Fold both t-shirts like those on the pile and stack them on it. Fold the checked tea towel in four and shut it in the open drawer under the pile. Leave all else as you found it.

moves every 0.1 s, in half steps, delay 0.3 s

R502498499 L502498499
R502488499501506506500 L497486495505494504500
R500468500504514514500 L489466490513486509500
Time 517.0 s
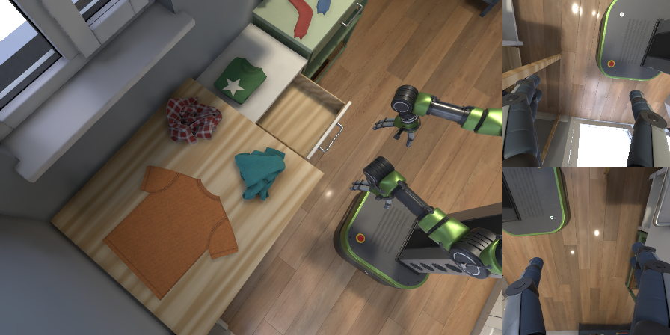C574 R655794368500600500417500556126t500425646i512574647m488574647e711707339 L625796304500600500583500444126t500575645i512426647m488426647e655707248

R503452501506520520500 L484448486518478514500
R504440500507522522500 L482438483522474517500
R504438500507524522500 L482436483522472517500
R503438501507524522500 L480436484522472517500
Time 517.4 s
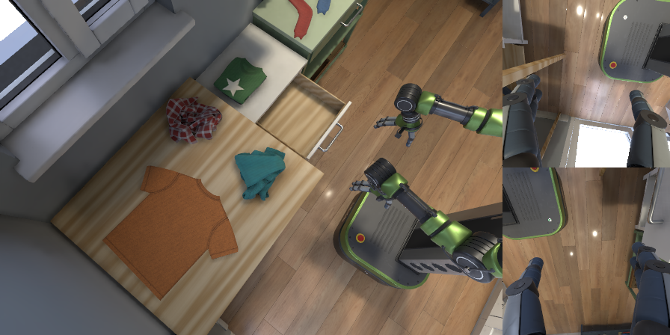C574 R654791368495600501420496560126t500425646i512574647m488574647e713707338 L623793303497600504585504448126t500575645i512426647m488426647e657707245

R501440502507524522500 L480436484522472517500
R501440502508524524500 L480436484522472517500
R501440502508524524500 L482436486522472517500
R503440501508524524500 L482436486522472517500
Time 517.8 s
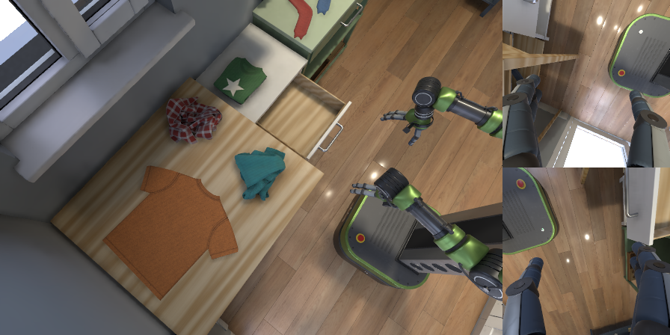C574 R655780368483598507431483570126t500425646i512574647m488574647e723707333 L620782301486598516591519464126t500575645i512426647m488426647e665707235

R503440501506524525500 L482436486522472517500
R502440499506524525500 L480438484522474517500
R500440500506524525500 L480438484523474518500
R501442502507524522500 L480438484523472518500
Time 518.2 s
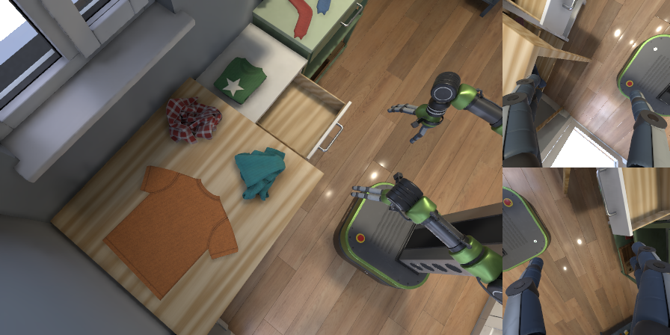C574 R654769369471595515445471578126t500425646i512574647m488574647e731706327 L616770299473593526593532484126t500575645i512426647m488426647e674704227

R499440503507524522500 L479436485522472517500
R495438503507524522500 L473434484522472517500
R488432507503524524500 L461430482523474514500
R480426513498524523500 L448426478523478507500
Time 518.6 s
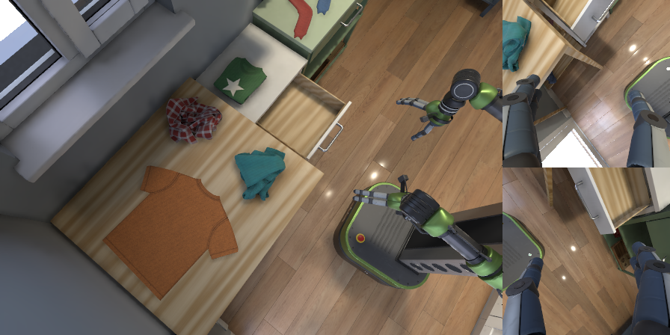C574 R654759370461589523462461584126t500425646i512574647m488574647e738704321 L612759296459585532591542505126t500575645i512426647m488426647e683701221

R471420518490524522500 L436420477524480501500
R464418522489524524500 L426416476525482498500
R461414524488522522500 L426422476522482498500
R460414523489522521500 L449446482514488500500
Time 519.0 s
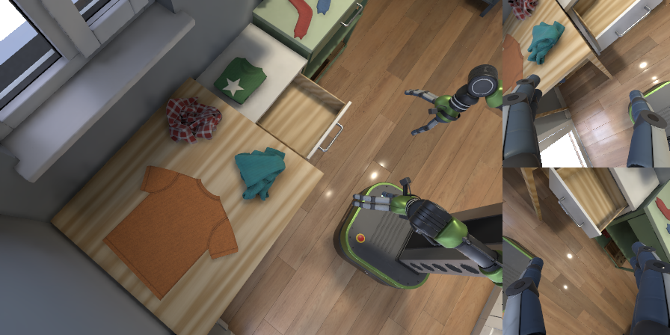C574 R652746371453583531481456588126t500425646i512574647m488574647e742703317 L604747293449578537586546524126t500575645i512426647m488426647e690699221

R468430517492518517500 L475474490
R482460509
R495484503
hold
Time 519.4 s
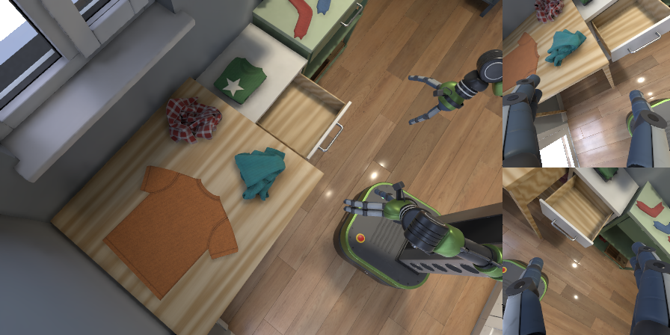C574 R645732375447579532498461592126t500425646i512574647m488574647e738704319 L593735290446573541583541537126t500575645i512426647m488426647e689701232

hold
R497496502499500503500 L495498503
R472476515499504506500 L466486517504496500500
R446452531499510510500 L433474532507492500500
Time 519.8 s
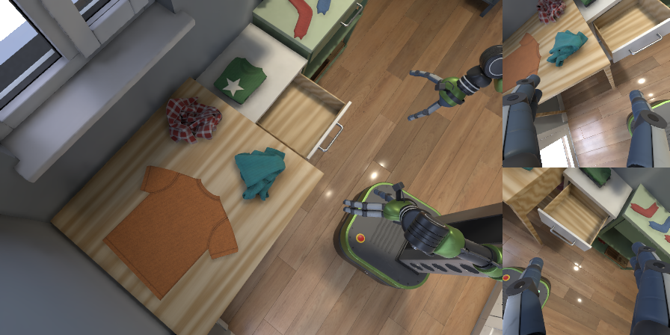C574 R643728376446577533503462593126t500425646i512574647m488574647e736705321 L593734289445573541583541537126t500575645i512426647m488426647e689701232

R427436541500514512500 L410466545509488499500
R420430545500514514500 L400464548507488500500
R421430543501514516500 L400460544507488500500
R425432538501514516500 L403454533510488501500
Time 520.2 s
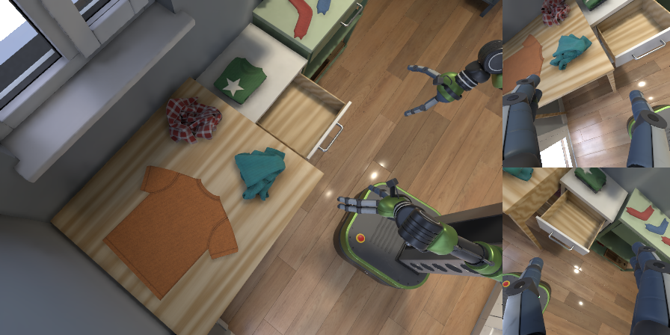C574 R638723380444575534507463593126t500425646i512574647m488574647e733706324 L586731293444572541582540541126t500575645i512426647m488426647e684703234

R434436527497514514500 L410448514513488499500
R442438520492514514500 L412440496515486498500
R446442512490514514500 L416434479516484495500
R450446510490514514500 L418432471516484495500
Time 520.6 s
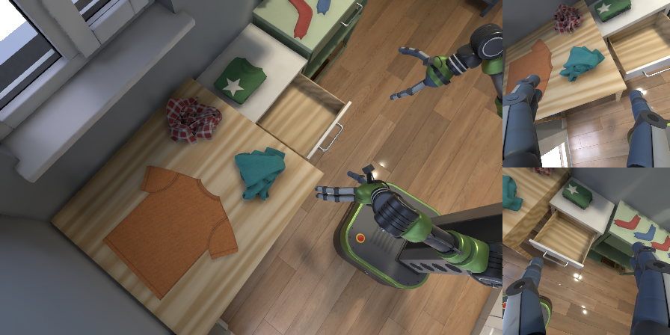C574 R623711388441570540519464591126t500425646i512574647m488574647e721707334 L568724300441570540579538549126t500575645i512426647m488426647e666707240

R450450507490514514500 L419430466517484494500
R452450506490514514500 L418428464517486494500
R452450506490514514500 L418428464516486495500
R453448508490514514500 L420428463516484495500
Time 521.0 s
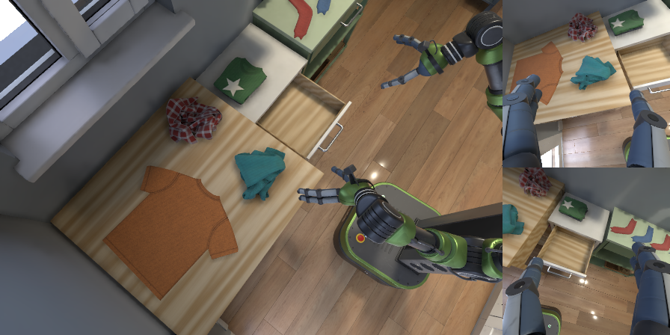C574 R614701390439568541529471591126t500425646i512574647m488574647e712707341 L553713297440568541575530559126t500575645i512426647m488426647e651707245

R453448508489514512500 L420428463516484495500
R454450505489514512500 L421428464517484494500
R454450505490514514500 L419428466517484497500
R454450505490514514500 L421428464517484497500
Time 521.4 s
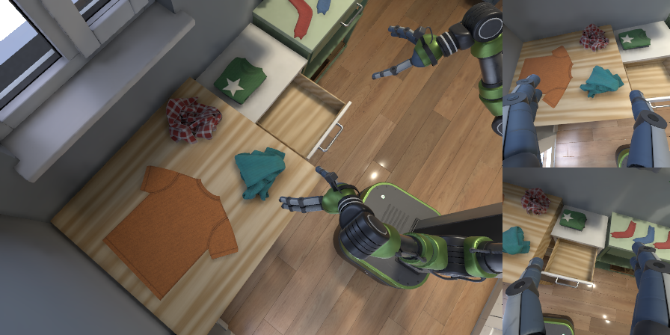C574 R605693392437566542539480590126t500425646i512574647m488574647e704705345 L538701291439567543570521568126t500575645i512426647m488426647e636704246

R453448508490514514500 L421428464516484495500
R453448508490514514500 L421426464517486494500
R453448508490514514500 L419426466517486494500
R457452506490512514500 L425432467516486495500
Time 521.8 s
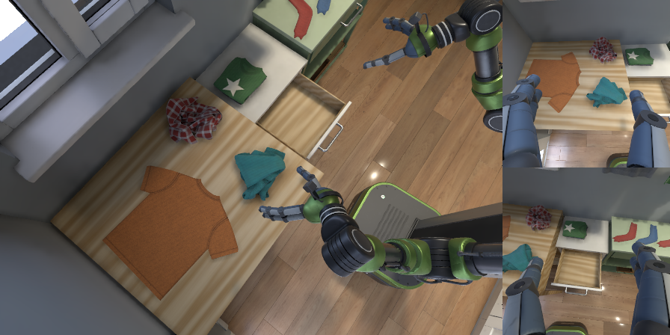C574 R597685393436564543547488588126t500425646i512574647m488574647e697703349 L525690286437564543565512575126t500575645i512426647m488426647e621700245

R470466505492508510500 L449452475511490498500
hold
hold
L506496501
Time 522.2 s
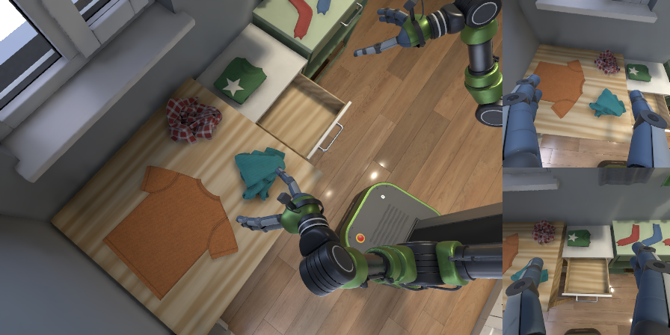C574 R587676394435562544555499583126t500425646i512574647m488574647e689700353 L509677280436563545558501582126t500575645i512426647m488426647e607692242

hold
hold
hold
hold
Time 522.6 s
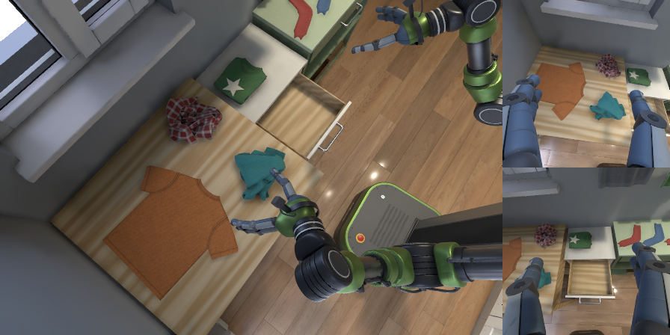C574 R586674395435561544556500583126t500425646i512574647m488574647e687699353 L507675278435562545556500583126t500575645i512426647m488426647e604690241

R504498500 L506498501
L506496501
hold
hold
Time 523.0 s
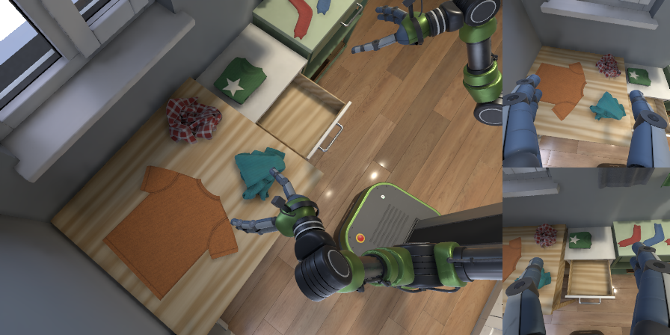C574 R586674395435561544556500583126t500425646i512574647m488574647e687699353 L507675279435562545556500583126t500575645i512426647m488426647e604690241

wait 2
R499492506514496500500t500508500i500492500m500492500 L509504506500496496500t500492500i500509500m500509500
R495486508529490501500t500512500i500488500m500488500 L515508512497494492500t500488500i500512500m500512500
R492482510539486502500t500511500i500489500m500489500 L518510517498492489500t500488500i500511500m500511500
R491480508542484502500t500510499i500490499m500490499 L518510517496492490500t500489499i500511499m500511499
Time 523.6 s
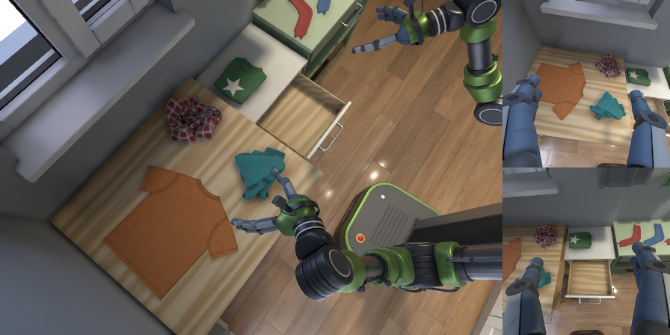C574 R586674395435561544556500583126t500425646i512574647m488574647e687699353 L508675279435562545556500583126t500575645i512426647m488426647e604690241

R491480508542484502500t500511500i500489500m500489500 L520510516498492489500t500489500i500511500m500511500
R489478505542484502500t500511500i500489500m500489500 L520510516498492489500t500489500i500511500m500511500
R489478502542484502500t500512500i500488500m500488500 L520510516498492489500t500488500i500512500m500512500
R488478500542482500500t500511500i500489500m500489500 L520512516496492490500t500488500i500512500m500512500
